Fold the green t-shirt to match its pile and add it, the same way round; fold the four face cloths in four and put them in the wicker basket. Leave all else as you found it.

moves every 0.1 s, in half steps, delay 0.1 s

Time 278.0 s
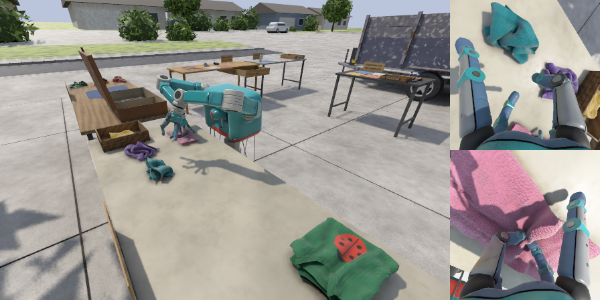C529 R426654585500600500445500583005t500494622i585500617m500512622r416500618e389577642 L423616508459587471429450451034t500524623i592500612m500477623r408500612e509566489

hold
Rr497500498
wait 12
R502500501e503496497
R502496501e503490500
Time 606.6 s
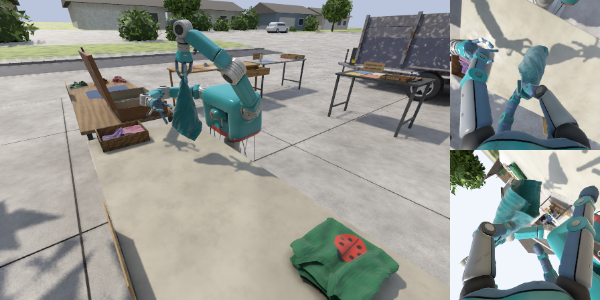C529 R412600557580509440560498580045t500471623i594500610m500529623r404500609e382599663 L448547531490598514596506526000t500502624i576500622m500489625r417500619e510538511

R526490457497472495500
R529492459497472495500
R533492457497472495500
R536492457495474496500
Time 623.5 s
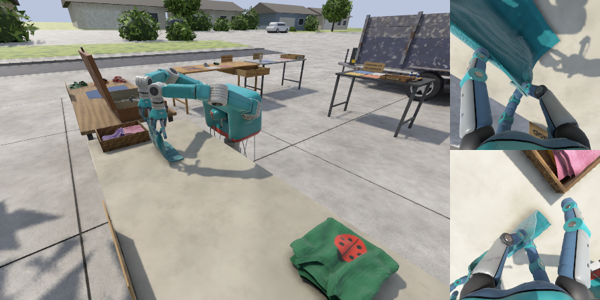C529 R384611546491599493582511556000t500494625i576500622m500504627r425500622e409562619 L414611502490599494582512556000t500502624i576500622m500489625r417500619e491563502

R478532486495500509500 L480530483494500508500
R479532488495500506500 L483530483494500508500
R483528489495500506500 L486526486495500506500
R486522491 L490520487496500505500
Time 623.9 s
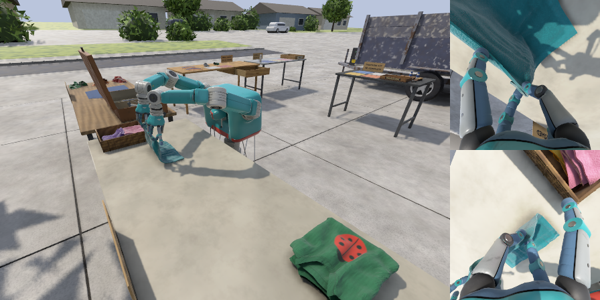C529 R379618542485598490581518556000t500494625i576500622m500504627r425500622e408566617 L409618499484598490581519556000t500502624i576500622m500489625r417500619e490566502

R493516496497500503500 L495512491
R496510499 L498506493497498500500
L500502494
R499500502
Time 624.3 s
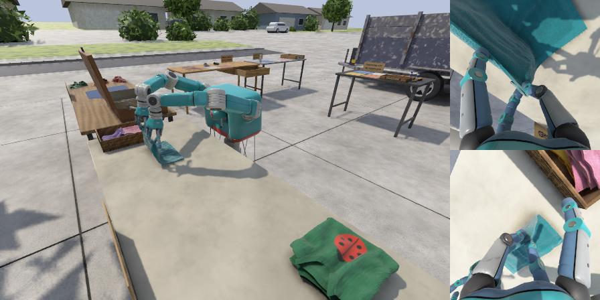C529 R377621541483598488581521555000t500494625i576500622m500504627r425500622e407568617 L407621498483598489581521556000t500502624i576500622m500489625r417500619e489568501

hold
hold
hold
L504496498499500502500
R505502504499500502500 L506498500
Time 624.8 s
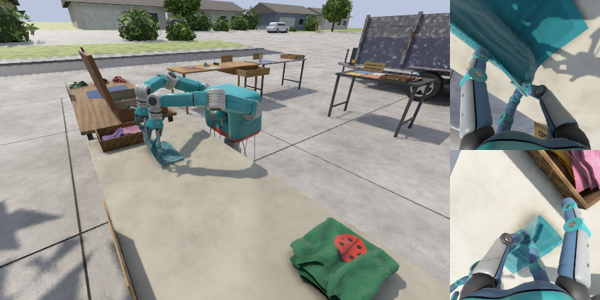C529 R377622541483598488581521555000t500494625i576500622m500504627r425500622e407568617 L407621498483598489581521556000t500502624i576500622m500489625r417500619e489569501

R508504506497500503500 L509500502496500502500
R509506511496500507500 L513506506493500505500
R514510514494500510500e492472528 L521510510492498509500
R523518519491500514500e493464536 L527516515490498512500
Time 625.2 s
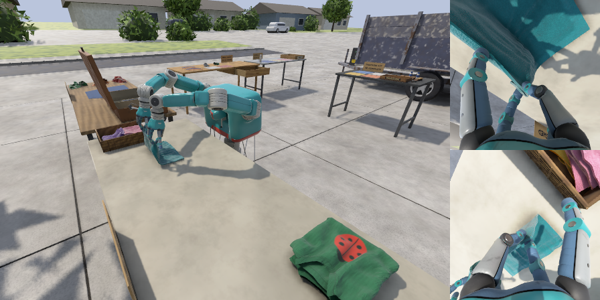C529 R378623542479597486580525555000t500494625i576500622m500504627r425500622e406566619 L408623499479597486580525555000t500502624i576500622m500489625r417500619e491568500

R529524524490500515500e495464537 L533522520488500514500
R532530527491500514500e499468533 L536528522488500514500
R534532528491500514500 L538530524490500515500
R535534530488500514500 L539532525490500515500
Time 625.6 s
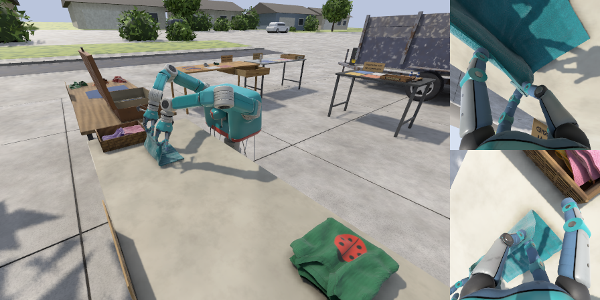C529 R384629546469593479576538552000t500494625i576500622m500504627r425500622e406558626 L414628504469593479576538552000t500502624i576500622m500489625r417500619e498564496

R535536530490500512500 L539534525488498514500
R532538530493500512500 L536536525490498512500e513492497
R531540529493500512500 L533538523491500511500e507496498
R532542527494500510500 L534538521492500509500
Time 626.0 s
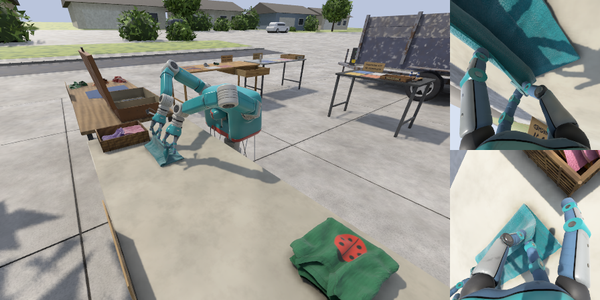C529 R391636552460587472572549549000t500494625i576500622m500504627r425500622e408552629 L421636510459587472572549549000t500502624i576500622m500489625r417500619e503562494

R531542526494500510500 L533540520492498509500
R529542524494500510500 L531540519492498509500
R526540525495500509500 L530538520492500509500
R525536523495500509500e508508481 L526532516492500509500
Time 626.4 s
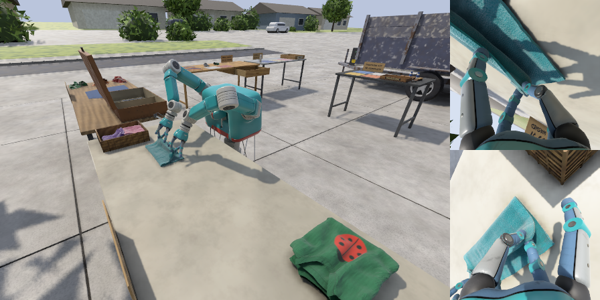C529 R397645557453582468568557547000t500494625i576500622m500504627r425500622e411551626 L427645514453582468568557547000t500502624i576500622m500489625r417500619e502564493

R519530518495500506500 L522526511494498508500
R514520512497500503500 L516518506
R508512509500500503500 L510510503
R505504507 L507504501497500500500
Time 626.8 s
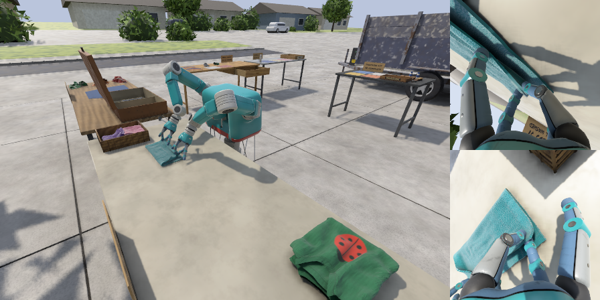C529 R400650559450579465565561545000t500494625i576500622m500504627r425500622e412553623 L431650517449579466565561545000t500502624i576500622m500489625r417500619e501568492

hold
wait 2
Rt500518488i502500499m500472482r498500499 Lt500485490i501500499m500525484r497500498
Rt500506494i510500495m500488492r491500495 Lt500497495i509500495m500513491r496500497
Rt500493498i512500494m500509498r485500492 Lt500511499i514500492m500498497r491500493
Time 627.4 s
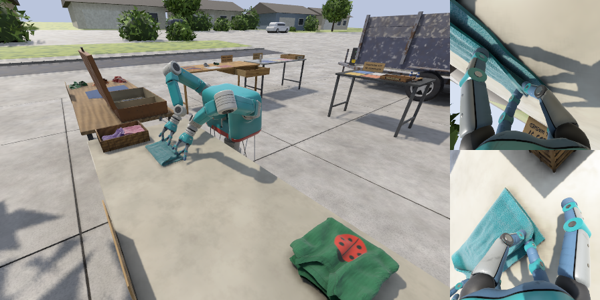C529 R401651560449579465564562545000t500494625i577500621m500504627r424500621e412553623 L431651517449579466565562544000t500502624i576500621m500489625r416500619e500569492

Rt500488498i515500491m500517498r484500490 Lt500515499i514500491m500493498
Rt500488500i510500493m500514495r487500491 Lt500514499i513500491m500492499r492500494
R504500501t500492500m500510497r495500495 Li510500492
Rt500498500i504500497m500503498r495500495 Lt500503501i506500495m500497501
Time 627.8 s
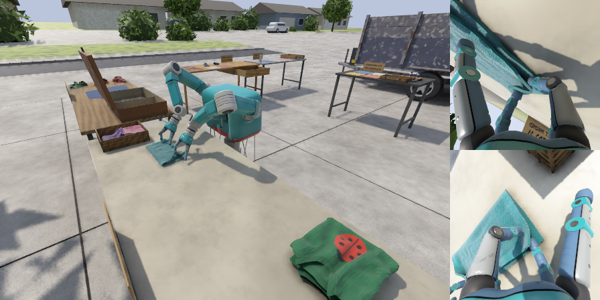C529 R400651560449579465565562545021t500482623i592500612m500516623r408500612e412553623 L431651517449579465565562544020t500517622i593500611m500484622r412500615e500569492

Ri504500497m500501500r497500497 Lt500500501
Lt500497499i500500499m500506498r494500495
Lt500490495i498500501m500516492r497500497
R510496506501500496500 L508496506503500497500t500489495i496500503m500518491r501500501
